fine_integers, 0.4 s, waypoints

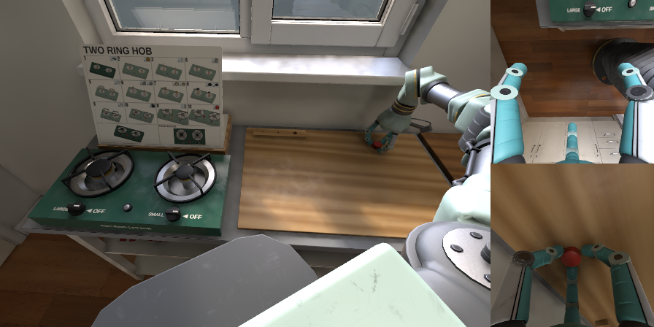R 395 -713 26, 3 -2 -100, -2 100 -2, 33, tips 0 -24 146, 22 13 146, -21 12 147. L 419 368 287, 0 0 -100, 0 -100 0, 142, tips 0 82 147, 71 -41 147, -71 -41 147. Base. Head -25 49. Camera 95 -35 561, 59 -28 -75, -43 -90 0
39486,-71331,2647,-303,31164,-249,3305,0,-2429,14636,2192,1257,14638,-2086,1189,14674,41870,36812,28701,-31410,-9,31,14210,0,8200,14657,7108,-4104,14653,-7108,-4104,14653,0,0,0,-4435,8489

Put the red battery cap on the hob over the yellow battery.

38763,-70988,2647,-303,31293,-101,3238,0,-2416,14630,2087,1255,14638,-2065,1181,14671,41828,36848,28708,-31419,-8,13,14210,0,8201,14657,7109,-4105,14653,-7109,-4105,14653,5,21,1,-4430,8489
